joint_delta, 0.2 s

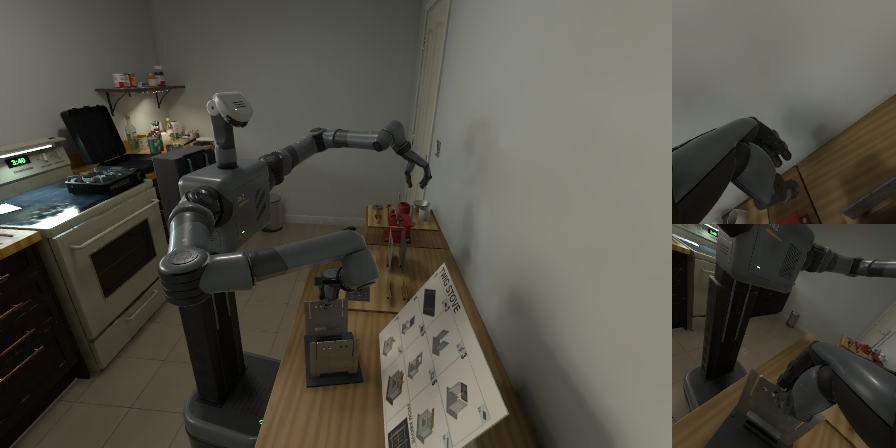R joints 58 73 -53 103 133 -92 -72, 447 -205 142, -23 0 -97, -48 87 11, 0, tips 17 39 123, 24 52 124, 6 51 124, -13 49 120. L joints 80 92 -66 104 80 -68 47, 633 373 321, 2 -2 -100, -98 -19 -2, 28, tips 17 -24 123, 25 -69 125, 6 -69 125, -15 -70 121. Torso joints 668. Camera 667 -893 710, -25 87 -42, 96 28 2

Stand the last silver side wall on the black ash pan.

R517507483504502507491500t505528487i499483492m500492496r500497498 L502500501499502498499499t500500500i500500500m500500500r500500500 T498
